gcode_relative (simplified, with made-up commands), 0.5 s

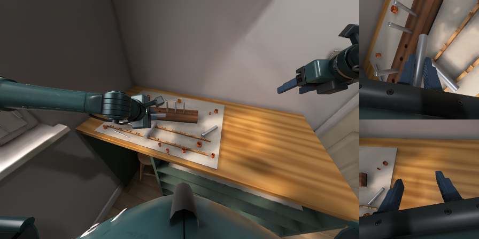R 471 -351 232, 64 -1 -77, 0 -100 1, 60. L 495 121 94, 67 -21 -71, -73 -9 -67, 16. Base. Head 1 42. Camera 113 2 418, 74 2 -67, 3 -100 0

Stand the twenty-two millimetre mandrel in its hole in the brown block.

T2 G91 G1 X45.3 Y81.5 Z12.2 A36.7 B0.9 C-37.3 S0.0
